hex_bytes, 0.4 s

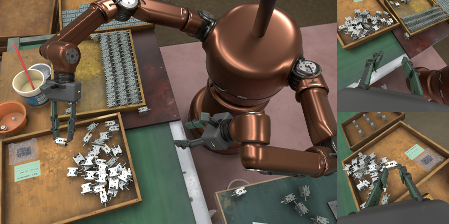R -318 837 421, -8 73 -68, -99 1 13, 35. L 93 793 408, -55 77 32, 50 0 87, 66. Camera 944, 4 85 53, 100 -4 0

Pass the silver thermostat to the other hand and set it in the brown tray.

6D99129E77277F48F4FFF800800800800800800857
